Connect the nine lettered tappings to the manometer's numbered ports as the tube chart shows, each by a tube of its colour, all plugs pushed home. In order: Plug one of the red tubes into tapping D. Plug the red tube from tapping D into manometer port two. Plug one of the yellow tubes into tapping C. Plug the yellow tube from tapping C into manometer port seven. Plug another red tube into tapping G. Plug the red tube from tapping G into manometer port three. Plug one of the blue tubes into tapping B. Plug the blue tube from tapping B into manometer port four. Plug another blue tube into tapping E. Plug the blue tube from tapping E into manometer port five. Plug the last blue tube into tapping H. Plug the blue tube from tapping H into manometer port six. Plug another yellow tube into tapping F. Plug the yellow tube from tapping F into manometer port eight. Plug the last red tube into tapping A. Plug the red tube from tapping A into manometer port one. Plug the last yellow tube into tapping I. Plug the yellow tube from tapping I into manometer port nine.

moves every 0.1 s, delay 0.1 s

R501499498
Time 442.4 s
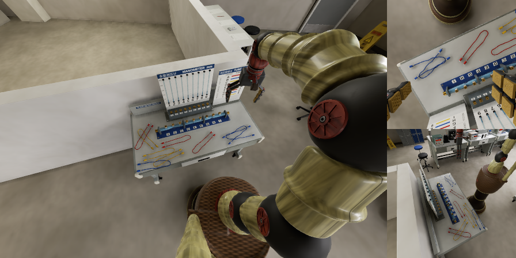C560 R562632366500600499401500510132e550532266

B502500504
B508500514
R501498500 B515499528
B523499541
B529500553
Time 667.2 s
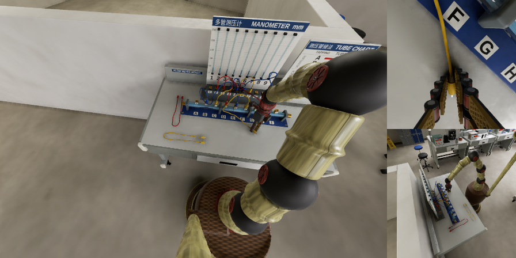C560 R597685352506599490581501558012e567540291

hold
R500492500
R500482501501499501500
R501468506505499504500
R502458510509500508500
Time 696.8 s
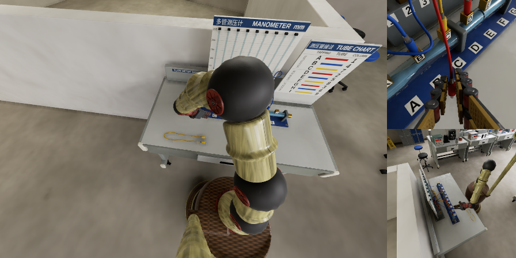C560 R520670375553575539561499421012e520539286

R502443521505505487500
R505442530506506484500
R507443535508506482500
R508444537509506481500
R509453538510505481500
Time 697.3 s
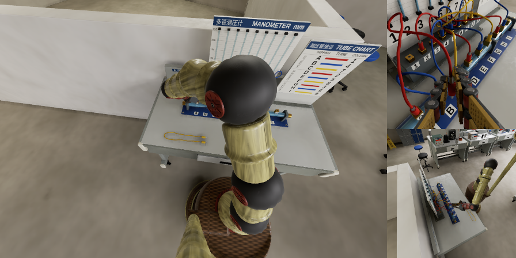C560 R522641389573556540552493415012e516541289

R510465541510505482500
R511484546510504484500
R511502550510504485500
R510520549510503487500
R509531545509502489500
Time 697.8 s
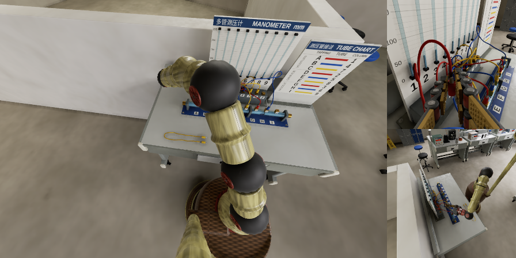C560 R526631412588527539542493409012e509559310

R508535534507500492500
R507534523505500495500
R504527512503499497500
R502520504
R501510500
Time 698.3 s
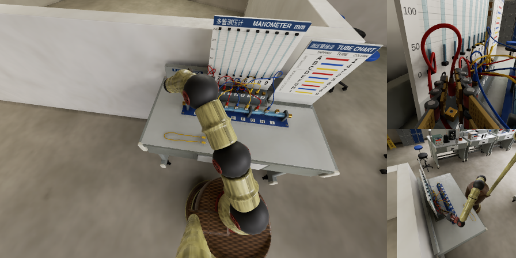C560 R529648425591514539540497408012e505576322

hold
hold
R502505499
R503511499
R503512499
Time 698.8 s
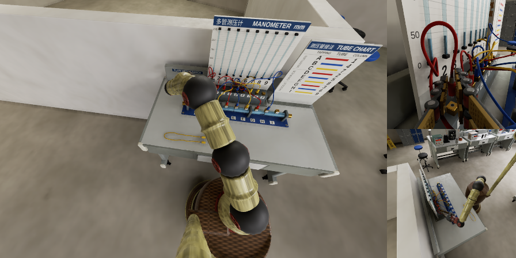C560 R529652425591514539540497408012e505577323

R502508499
R501505498
R501504498
R501504498
R501505499
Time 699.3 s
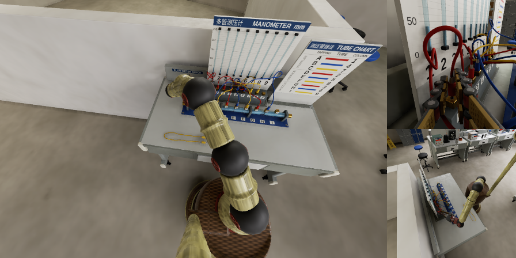C560 R529655425591514539540497408012e504579324

hold
hold
hold
R501506498
R500508498
R500510498
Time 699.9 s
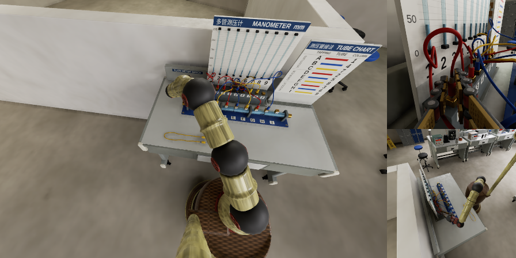C560 R529656426591514539540497408012e504581325

R500512498499500501500
R500512498
R500512498
hold
hold
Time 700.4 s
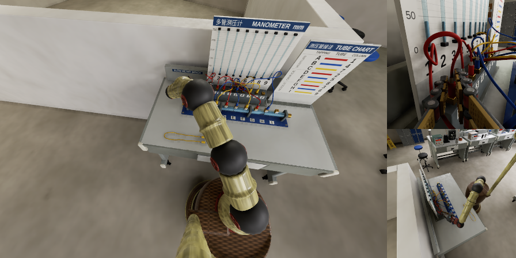C560 R529658426591513539540498408012e503583327

hold
R501505498498500502510
R501499498498500502511
R501498498
hold
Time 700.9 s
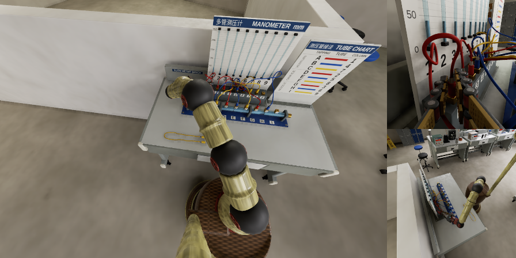C560 R529658425591514539539496408015e503581325

hold
hold
hold
hold
R494495496
